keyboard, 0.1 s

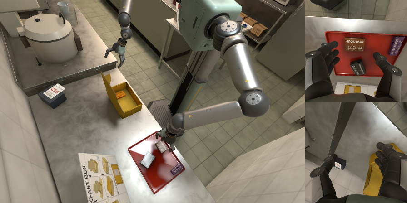R -179 792 900, -40 91 -14, 89 34 -30, 100, tips 0 -59 145, 23 58 147, 0 58 147, -23 58 147. L 206 886 325, 0 100 0, 54 0 -84, 89, tips 0 54 145, 23 -52 147, 0 -52 146, -23 -52 147. Base. Camera 1780, 12 81 57, 99 -15 0

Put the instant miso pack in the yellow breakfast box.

L> a1 f16 w1
